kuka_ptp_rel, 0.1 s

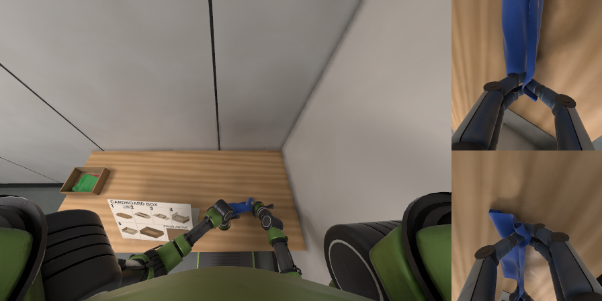R joints -3 -32 99 40 -21 131, 316 -174 54, 18 7 -98, -92 -35 -19, 0, tips 0 -11 144, 12 2 146, -12 1 146. L joints -48 -13 91 15 -89 56, 283 17 54, 36 7 -93, -92 -16 -37, 0, tips 0 8 145, 12 -3 147, -12 -3 147. Torso joints 806. Base. Camera 102 -1 1020, 56 0 -83, -1 -100 0

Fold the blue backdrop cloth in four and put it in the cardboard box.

R: PTP_REL {A1 0.38, A2 -0.26, A3 -0.92, A4 2.89, A5 0.57, A6 -3.25}
R: GRIP(0.2)
L: PTP_REL {A1 -1.00, A2 -0.11, A3 -0.83, A4 0.19, A5 1.17, A6 0.68}
